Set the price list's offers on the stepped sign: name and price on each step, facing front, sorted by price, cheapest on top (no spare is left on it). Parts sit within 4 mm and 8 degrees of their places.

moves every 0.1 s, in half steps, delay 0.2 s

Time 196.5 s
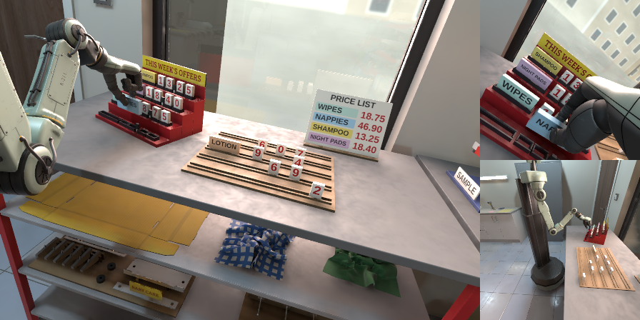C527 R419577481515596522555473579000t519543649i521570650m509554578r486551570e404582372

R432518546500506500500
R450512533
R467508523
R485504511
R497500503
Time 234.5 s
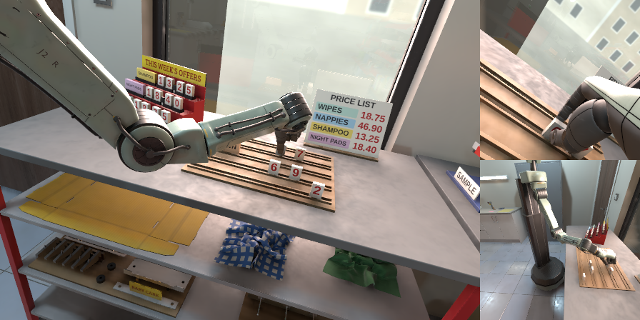C527 R548593461510594533527466590002t519541649i521571651m507552590r487549579e463562377

R500498500t501508497m501500496r500500496
R500484500t501510498i502492498m500500496
R496466500i501492498m500500496r500500497
R483446500500502500500m500500496r500500497
R467436497500504500500
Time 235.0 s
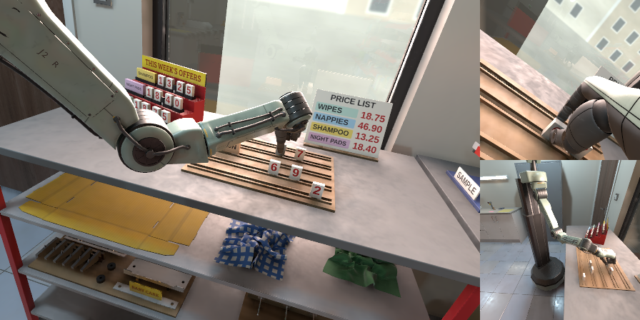C527 R548592461510594533527466590000t520542649i522569651m508552586r487549576e463562377

R444436494497506501500m500500496r500501497
R424442491497506501500
R411452490497508501500
R402466490497510503500m500501498r500501498
R398476491498510504500
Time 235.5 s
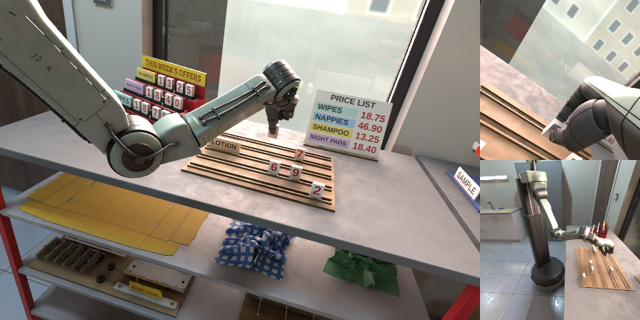C527 R536575460511594531531467589000t519542649i521569651m508553580r487549571e456567377

R395484492497510503500
R393492491497510503500
R393496493497512503500
R393502493497512503500
R392506495497510503500
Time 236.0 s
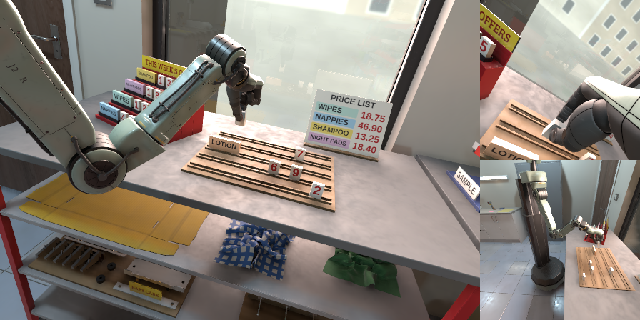C527 R508569457513595528540469586000t519542649i521569651m508554578r487550569e438576374

R393510497497510503500
R392512499497512503500
R395516503497510503500
R397522508497510503500
R399528515497510503500
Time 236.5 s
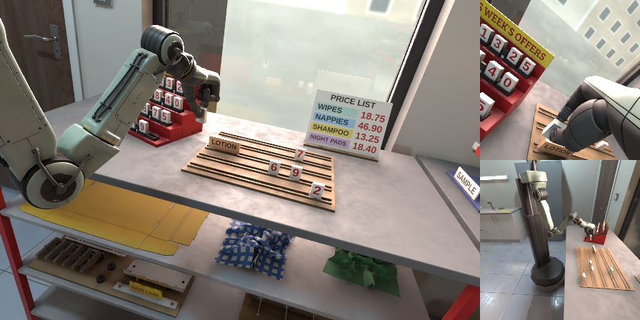C527 R479570456515596524551472581000t519542649i521569651m508554578r487550569e419582367

R404532519497508501500
R417534522497506501500
R431534521497504501500
R449526518499502502500
R467518512
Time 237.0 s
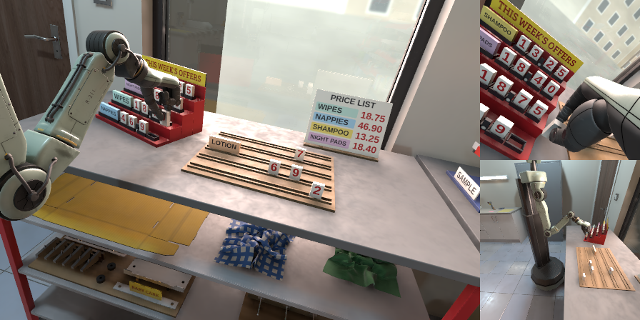C527 R452578460516597520558474577000t519542649i521569651m508554578r487550569e408584359

R484508507
R495502502
hold
hold
R501518503498498504500
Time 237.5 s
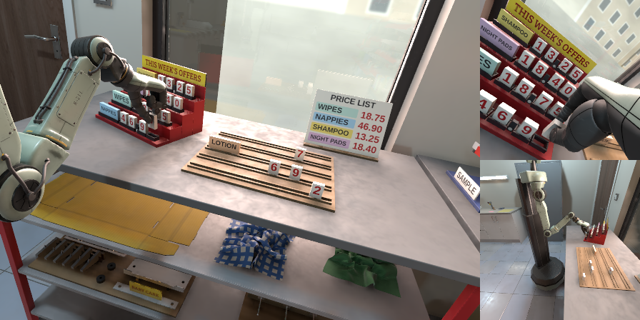C527 R444582463515597520559475577000t519542649i521569651m508554578r487550569e406585358

R500536504498498506500
R501536503
R500526500
R501522498
R500518500
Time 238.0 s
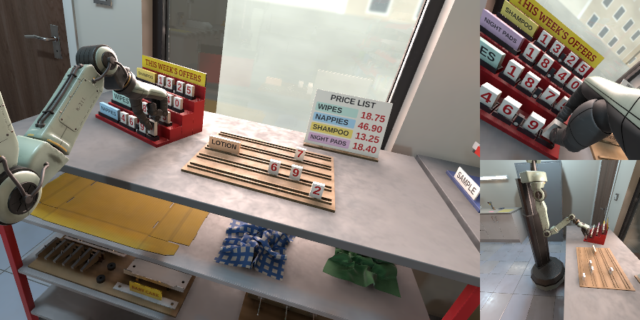C527 R444589464513597519559477577000t519542649i521569651m508554578r487550569e406585356

R500510500
hold
hold
Rt502507498i501494498
Rt500502499i500498499
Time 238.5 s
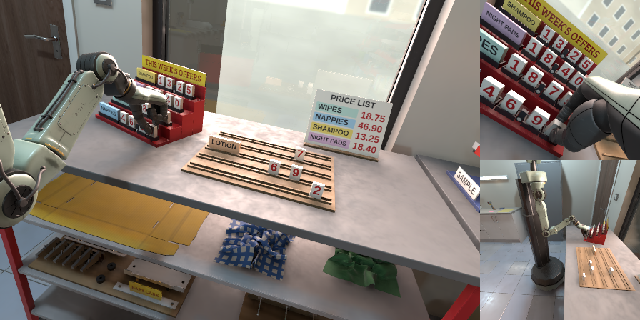C527 R444592464513597519559477577000t519542649i521569651m508554578r487550569e405585354

Rt500499500i500501500
hold
Rt500499500i500501500
Ri500501500
Rt500497500i499503500
Rt500495500i499506500m500500502r500499503
